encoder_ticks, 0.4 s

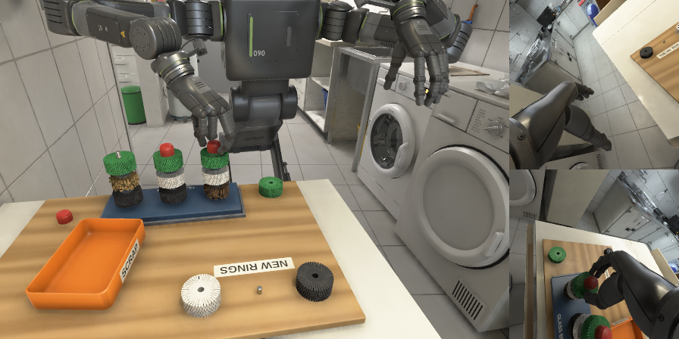R joints 108 65 -108 113 94 -46 -2, 464 -221 166, 0 0 -100, 67 74 0, 37, tips 15 21 125, 23 73 125, 6 73 125, -10 41 63, -22 40 57. L joints 82 47 -57 119 59 -99 60, 481 184 259, 0 0 -100, -100 0 0, 96, tips 15 12 123, 21 -106 124, 4 -106 125, -13 -107 122, -28 -104 102. Torso joints 251. Base. Camera 1025 -252 421, -85 18 -49, 20 98 1
3275,2791,824,3334,3119,1526,2028,37,15,21,125,23,73,125,6,73,125,-10,41,63,-22,40,57,2980,2582,1396,3402,2718,926,2731,96,15,12,123,21,-106,124,4,-106,125,-13,-107,122,-28,-104,102,251,0,0,2048

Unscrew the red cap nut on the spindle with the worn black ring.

3321,2757,772,3452,2753,1398,2715,37,15,20,125,23,72,125,6,73,125,-10,41,66,-22,40,58,2978,2582,1395,3401,2717,928,2731,96,15,12,123,21,-106,124,4,-106,125,-13,-107,122,-28,-104,102,252,0,0,2048
